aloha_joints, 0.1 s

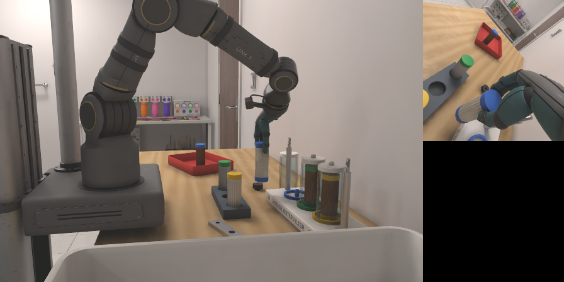R joints 50 28 49 104 19 59 -100, 446 47 164, 0 0 -100, 6 100 0, 29, tips 13 18 104, 20 60 105, 5 59 105. Torso joints 582. Base. Camera 144 -812 328, 18 97 -16, 98 -19 0
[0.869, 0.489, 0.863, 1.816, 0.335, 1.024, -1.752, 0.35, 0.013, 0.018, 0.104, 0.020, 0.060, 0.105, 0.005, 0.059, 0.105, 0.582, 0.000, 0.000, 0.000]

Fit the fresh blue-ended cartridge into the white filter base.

[0.862, 0.467, 0.827, 1.809, 0.379, 0.924, -1.628, 0.17, 0.015, 0.045, 0.096, 0.018, 0.045, 0.101, 0.005, 0.046, 0.101, 0.582, 0.000, 0.000, 0.000]
